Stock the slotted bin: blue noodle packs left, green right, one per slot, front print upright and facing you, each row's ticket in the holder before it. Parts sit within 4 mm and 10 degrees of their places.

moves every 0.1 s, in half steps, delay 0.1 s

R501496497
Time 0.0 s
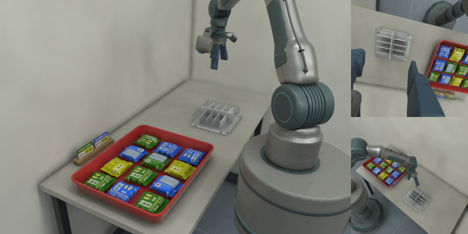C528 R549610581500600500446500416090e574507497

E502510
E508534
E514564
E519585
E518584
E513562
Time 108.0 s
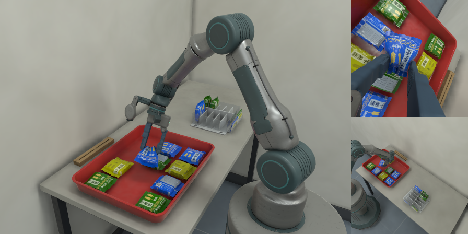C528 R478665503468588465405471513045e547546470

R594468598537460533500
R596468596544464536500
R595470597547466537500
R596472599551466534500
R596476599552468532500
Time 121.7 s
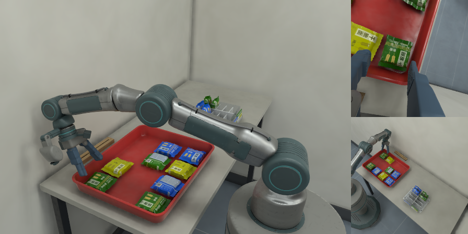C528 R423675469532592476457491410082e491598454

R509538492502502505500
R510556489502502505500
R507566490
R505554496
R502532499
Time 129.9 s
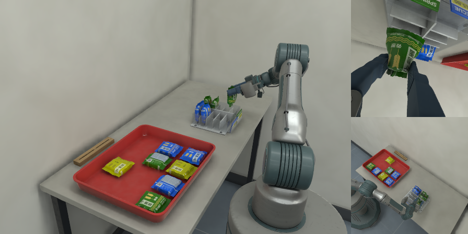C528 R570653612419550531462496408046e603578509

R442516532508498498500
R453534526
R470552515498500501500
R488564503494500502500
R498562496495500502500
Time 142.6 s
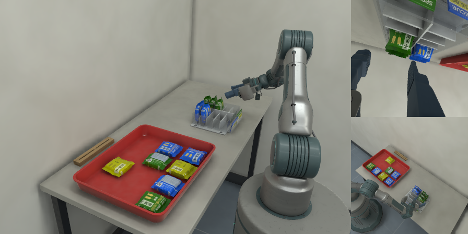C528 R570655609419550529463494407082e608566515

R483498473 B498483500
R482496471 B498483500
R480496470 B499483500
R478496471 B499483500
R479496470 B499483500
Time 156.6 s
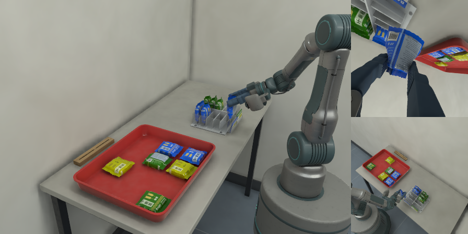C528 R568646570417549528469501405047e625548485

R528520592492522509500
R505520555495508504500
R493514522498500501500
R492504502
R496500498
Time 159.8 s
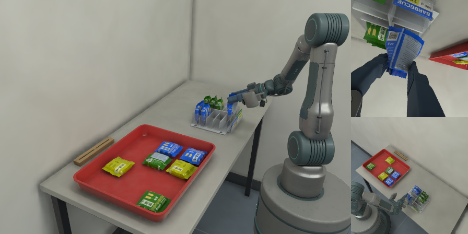C528 R566651585416544532463498407047e624551503

R448526526526494508500
R458542520517496506500
R474556511503498503500
R488562502492498500500
R497560496487500498500
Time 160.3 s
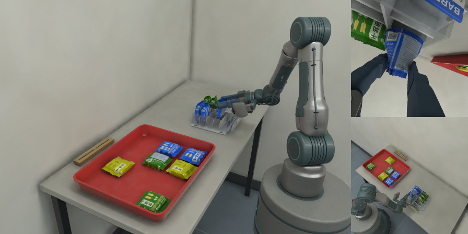C528 R557664590413538533467505406047e620557521

R501544496489500499500
R501524496
R501508496497500499500
hold
hold
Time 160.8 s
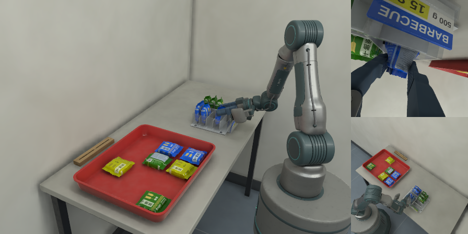C528 R557671590414540531466500406047e619560527

hold
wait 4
R498500494502500499512
R496502491
R499504492
R501504496
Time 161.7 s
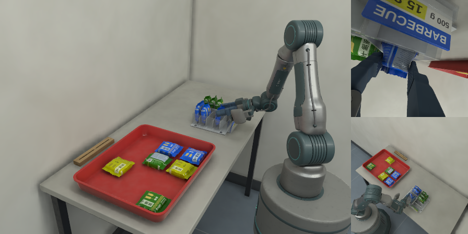C528 R557671589414541531467501406059e619560527

R501504497
hold
hold
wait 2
R499498490500500500512
R496500484
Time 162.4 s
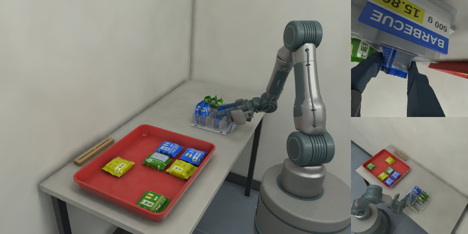C528 R557672588414541531466501406060e618561528

hold
hold
hold
hold
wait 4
R501496496500500500511
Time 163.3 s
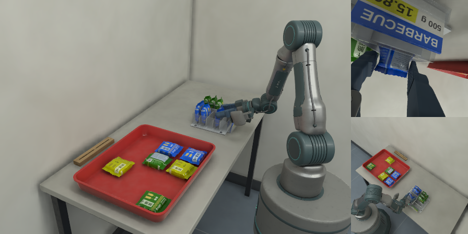C528 R556673587414541531466501406072e618561527

hold
R499498498
hold
R502496495
R510490488
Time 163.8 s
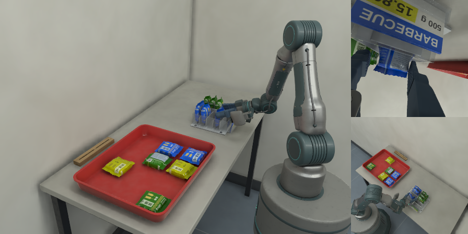C528 R556673587414541531466500406083e618560527

R521482482
R535472479
R542464480502496499500
R535460485506482493500
R524462490512466485500
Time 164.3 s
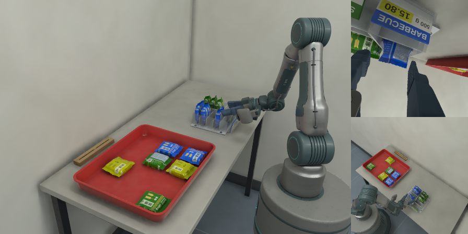C528 R564666583413542527471503404082e623556519

R519468493516450473500
R519478494520442463500
R520482499522440455500
R520484502522440451500
R518482504524442449500
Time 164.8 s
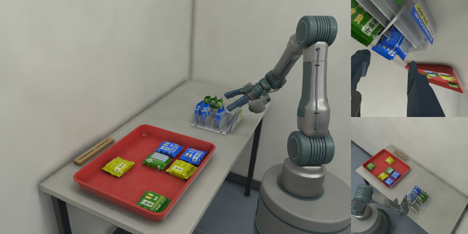C528 R569660582426567496523520405083e623554514

R514484509526444448500
R509486512527446446500
R505490516528448444500
R503492518528450443500
R497494520527454445500
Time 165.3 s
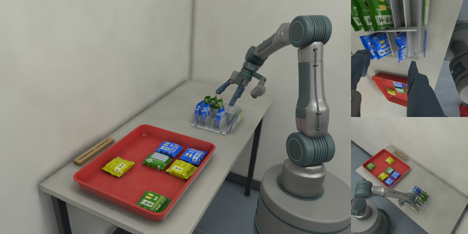C528 R571657586471595490573515433083e615554511

R488498526525460452500
R481504529520468463500
R486510519510480479500
R492512507
hold
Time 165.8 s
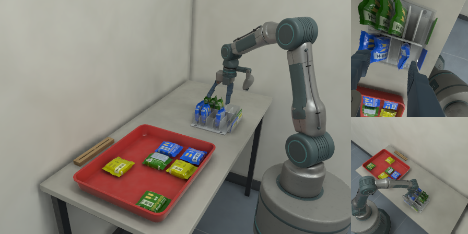C528 R568659592500600500588500453083e607556515

R501500497500500500500
R501498497
hold
R498504496503502501466
R497520495509502504500
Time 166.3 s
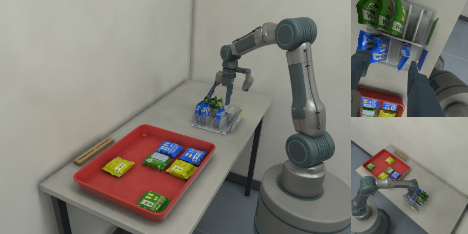C528 R567660592500600500588500453081e607556515

R497540495513500507500
R499558494504500503500
R500564496494500497500
R499550498493500495500
R501526497496500497500
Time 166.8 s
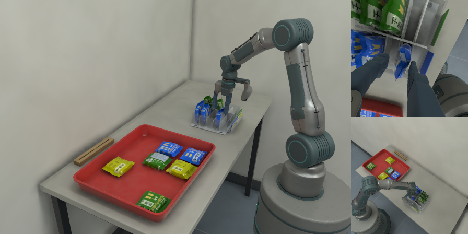C528 R567674591499600501588501453048e604559519

R502506495
hold
R501498497500500500500
hold
R497498499500500500462
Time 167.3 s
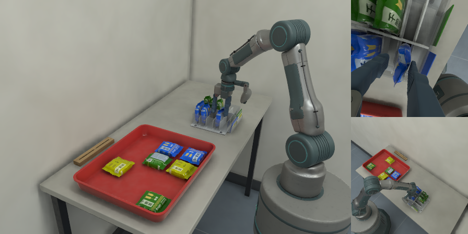C528 R567675591500600500588500453048e604559520

R494496501
R490496503
R488498504
R488498504
hold
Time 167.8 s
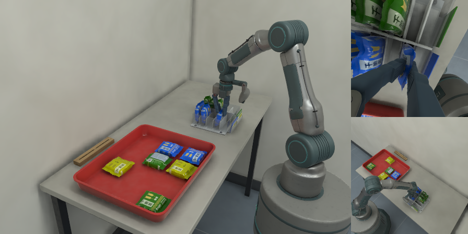C528 R564675592500600500588500453012e603560521

hold
R501494497
R501488497
R501476497504500503500
R501454497507500505500
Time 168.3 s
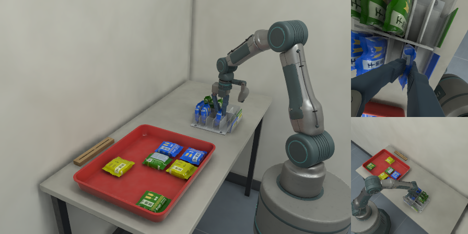C528 R564673593499600501588501453011e603559520

R501418497515500508500
R499396498519508510500
R494408497514532513500
R489438497503560514500
R489466498496582512500
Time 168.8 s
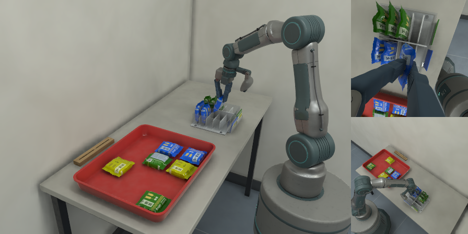C528 R563653592492599513575515435011e610553507

R489482496492592512500
R488488495490594512500
R489488496489596515500
R487488500489596513500
R487488502490596512500
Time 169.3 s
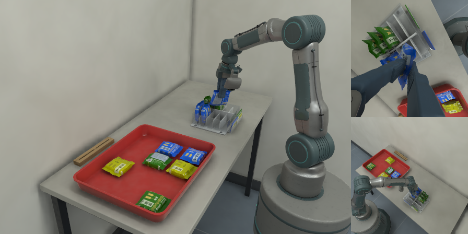C528 R560650592491599511500511401011e610553507

R486488504488596512500
R487488504488596512500
R486490507489596512500
R486492508488594511500
R486492509488594510500
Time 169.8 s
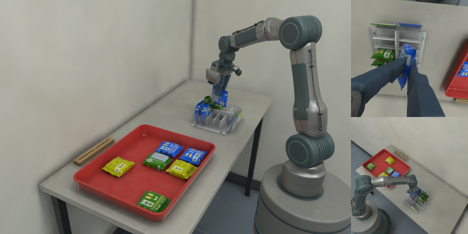C528 R556648594489599509424498435011e608554510

R488494511487596510500
R488496512488596509500
R491498512488596508500
R494498513488592508500
R494500512488584508500
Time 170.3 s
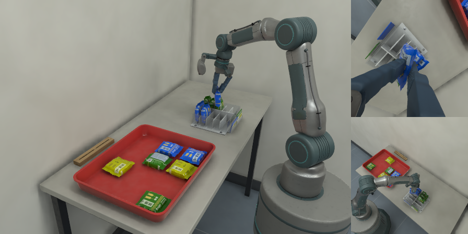C528 R553647598488599507402487515011e606556514

R494500511491562506500
R494498506494538502500
R496498502498516501500
hold
hold
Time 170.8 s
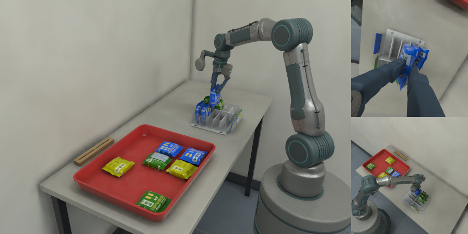C528 R552648600488599506412486546011e605557516

R501496497500500500500
hold
hold
hold
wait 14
R501512497508502512500
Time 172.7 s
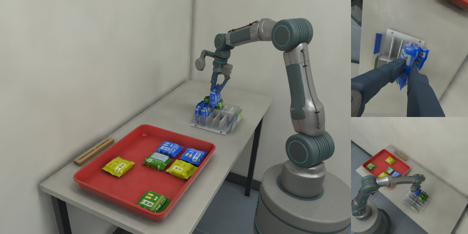C528 R552648600488599506412486546011e605557516

R501528497516502521500
R506546495517502520500
R504558495514502513500
R503568496506502508500
R503568496502500504500
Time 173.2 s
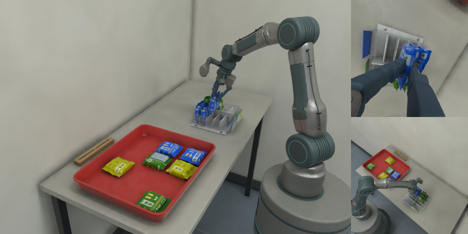C528 R552661600475595517416470545011e608556514

R503564496
R503558496
R503540496
R501522497
R499506498497500495500
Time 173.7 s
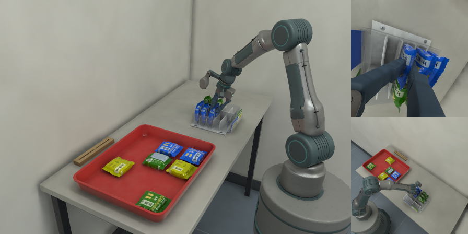C528 R553674600474595517416469545011e605558519

R496502500495500491500
R492498502495500487500
R492498502494500485500
hold
hold
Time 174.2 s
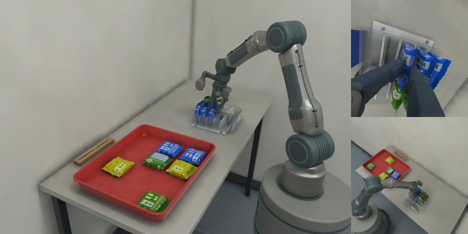C528 R551674601484598512414480546011e601561522

hold
hold
hold
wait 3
R497498499500500500514
R494500501
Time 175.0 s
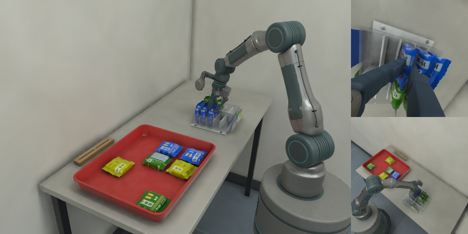C528 R551674601483598512414480546011e601561522

R494500501
hold
hold
hold
hold
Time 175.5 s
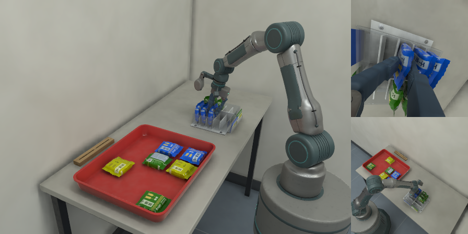C528 R550675601484598512414480546025e601561523

hold
hold
R501496497500500500540
R501496497500500500540
R501496497500500500540
R501498497500500500540
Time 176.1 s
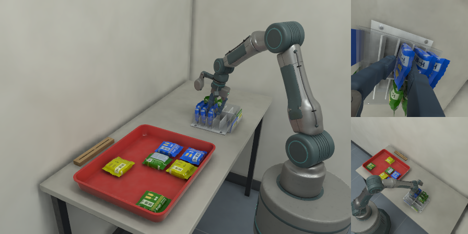C528 R550675601484598512414480546057e601561523

R499498498500500500525
hold
hold
hold
R501490497
R501478497
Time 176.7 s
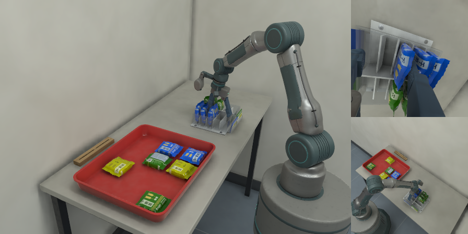C528 R550674601484598512414480546090e601561523

R501460497
R501442497
R493436483503494501500
R478442459506480499500
R461460430511456494500
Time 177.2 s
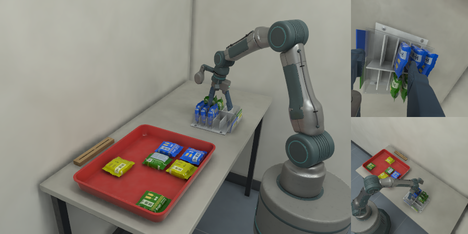C528 R549663599483598513412479543090e603557516

R451484408516430488500
R452502400519412483500
R461510406518404480500
R470510415518402480500
R476512421518402479500
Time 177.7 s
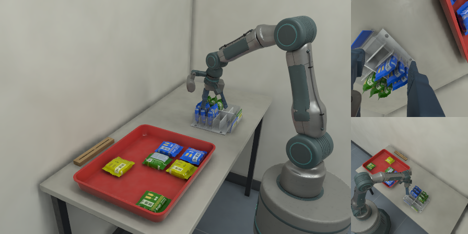C528 R538661577486598517404491474090e603553503

R481512423518402479500
R484512425517402480500
R486510429517404478500
R486510433519404478500
R490510436519402479500
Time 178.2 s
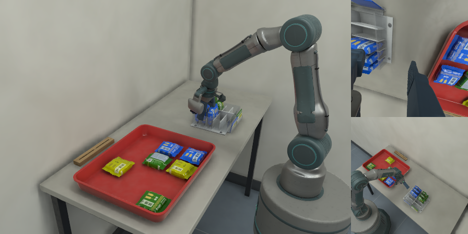C528 R533665558489597523460517410090e604551494

R491510440517402478500
R490508445518404478500
R490510449520404478500
R487508453521404476500
R485504456520404476500
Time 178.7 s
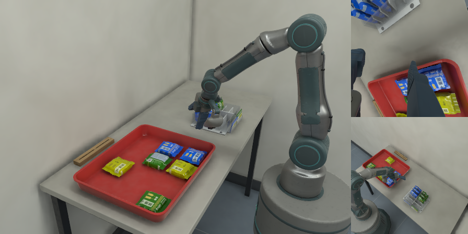C528 R530668543485594529547533418090e607550488

R481504457520404478500
R477504461523404477500
R473502462525406477500
R470500463526406479500
R465500464525406479500
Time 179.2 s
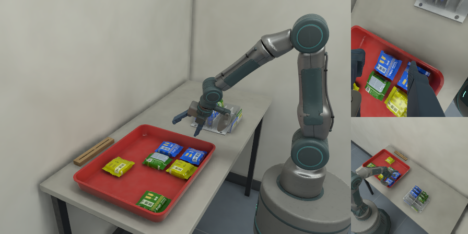C528 R523669533478591534596526491090e606550486

R463500463528406478500
R454500457528406479500
R444500445529406482500
R438508437525418484500
R437522432516436487500
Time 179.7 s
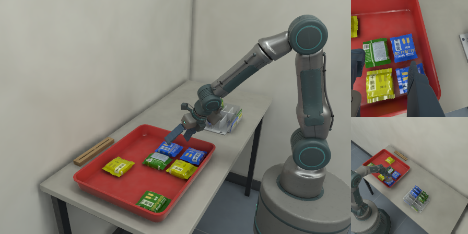C528 R509670520466588533566498575090e601551484

R449530446508462491500
R473526474501484494500
R493516495499496498500
hold
hold
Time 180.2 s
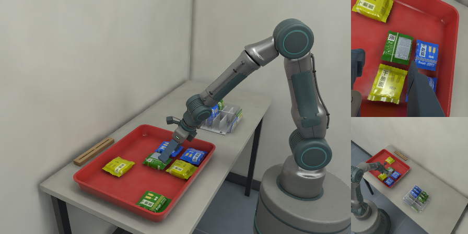C528 R502676513465589530552491585090e593554483

hold
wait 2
R504498503
R505498504
hold
hold
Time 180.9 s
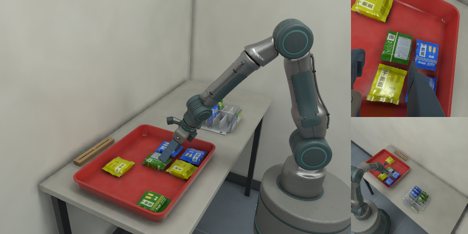C528 R502676513465589530552492585090e593553484

hold
R494516506500498500500
R484538513500494500500
R477556521
R477560521
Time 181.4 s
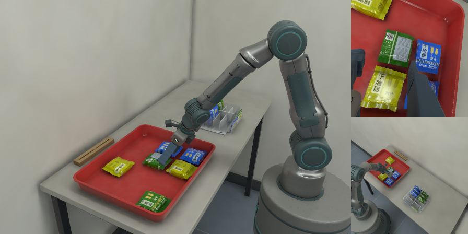C528 R499683516464589529550492586090e586556486

R483544515500500500500
R491524509
hold
R503500501
hold
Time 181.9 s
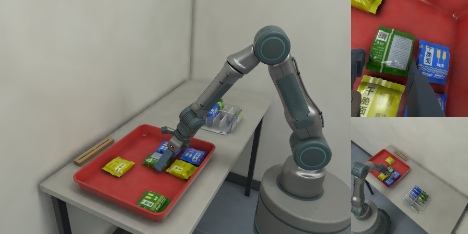C528 R496690518465589529550491586090e579560488

hold
R498498492500500500460
R494496485500500500460
R494496485500500500460
hold
R502498499500500500490
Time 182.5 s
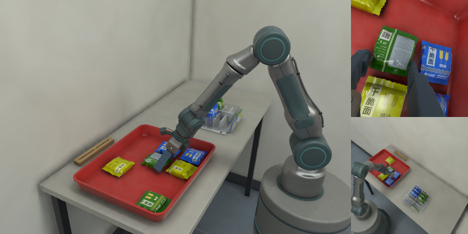C528 R495690516465589529550491586059e579560486

R503498501500500500494
R501494502
R501488502501500502490
R503478501500500504500
R505464502501500506500
